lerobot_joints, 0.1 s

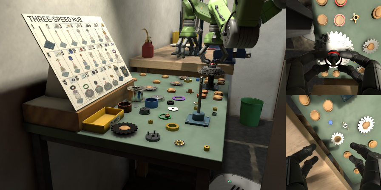R joints -16 -13 49 76 120 148 55, 450 -88 936, 0 0 -100, 14 99 0, 82, tips 18 -49 146, 18 49 146, -18 49 147, -18 -49 147. L joints -49 -29 35 109 115 154 5, 256 -1 917, 0 0 -100, 93 37 0, 24, tips 18 20 130, 18 -20 130, -18 -17 131, -18 18 131. Torso joints 796. Base. Camera -244 1046 1111, 64 -71 -30, -74 -67 1
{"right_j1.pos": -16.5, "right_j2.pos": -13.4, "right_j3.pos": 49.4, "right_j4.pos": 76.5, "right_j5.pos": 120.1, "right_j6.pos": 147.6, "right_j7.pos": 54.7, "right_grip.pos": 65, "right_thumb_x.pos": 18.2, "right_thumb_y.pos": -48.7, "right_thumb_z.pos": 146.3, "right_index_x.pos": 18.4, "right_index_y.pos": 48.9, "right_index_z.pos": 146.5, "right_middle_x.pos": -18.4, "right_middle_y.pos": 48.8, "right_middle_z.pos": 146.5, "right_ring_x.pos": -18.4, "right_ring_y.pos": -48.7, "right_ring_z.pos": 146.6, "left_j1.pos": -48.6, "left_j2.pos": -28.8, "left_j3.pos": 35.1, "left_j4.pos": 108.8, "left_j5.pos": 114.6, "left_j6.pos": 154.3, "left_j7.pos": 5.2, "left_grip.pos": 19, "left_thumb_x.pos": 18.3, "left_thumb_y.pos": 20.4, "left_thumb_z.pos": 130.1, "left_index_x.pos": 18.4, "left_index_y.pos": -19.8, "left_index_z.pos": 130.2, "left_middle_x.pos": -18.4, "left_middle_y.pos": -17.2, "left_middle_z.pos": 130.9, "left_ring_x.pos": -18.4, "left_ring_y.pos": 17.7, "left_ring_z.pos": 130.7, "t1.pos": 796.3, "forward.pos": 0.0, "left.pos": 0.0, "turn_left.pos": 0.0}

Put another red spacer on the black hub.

{"right_j1.pos": -16.5, "right_j2.pos": -13.4, "right_j3.pos": 49.4, "right_j4.pos": 76.5, "right_j5.pos": 120.2, "right_j6.pos": 147.6, "right_j7.pos": 54.7, "right_grip.pos": 65, "right_thumb_x.pos": 18.2, "right_thumb_y.pos": -48.8, "right_thumb_z.pos": 146.3, "right_index_x.pos": 18.4, "right_index_y.pos": 49.7, "right_index_z.pos": 146.4, "right_middle_x.pos": -18.4, "right_middle_y.pos": 48.9, "right_middle_z.pos": 146.5, "right_ring_x.pos": -18.4, "right_ring_y.pos": -49.1, "right_ring_z.pos": 146.5, "left_j1.pos": -48.5, "left_j2.pos": -27.9, "left_j3.pos": 33.1, "left_j4.pos": 109.4, "left_j5.pos": 116.1, "left_j6.pos": 152.5, "left_j7.pos": 6.7, "left_grip.pos": 8, "left_thumb_x.pos": 18.2, "left_thumb_y.pos": 16.2, "left_thumb_z.pos": 127.7, "left_index_x.pos": 18.4, "left_index_y.pos": -13.8, "left_index_z.pos": 127.4, "left_middle_x.pos": -18.4, "left_middle_y.pos": -13.3, "left_middle_z.pos": 129.4, "left_ring_x.pos": -18.4, "left_ring_y.pos": 13.8, "left_ring_z.pos": 129.3, "t1.pos": 796.3, "forward.pos": -0.1, "left.pos": 0.0, "turn_left.pos": 0.0}
